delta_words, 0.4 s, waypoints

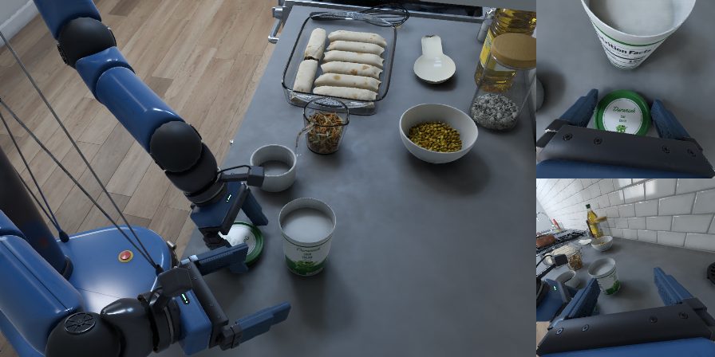R -30 567 341, 82 26 51, 53 1 -85, 94. L -54 700 500, 44 89 -15, -33 0 -95, 93. Camera 724, -2 73 68, 100 3 0

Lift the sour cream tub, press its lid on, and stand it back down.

R right 9 down 5 away 56 tipaway 0 L left 13 up 58 away 24 tipaway 0 close 4
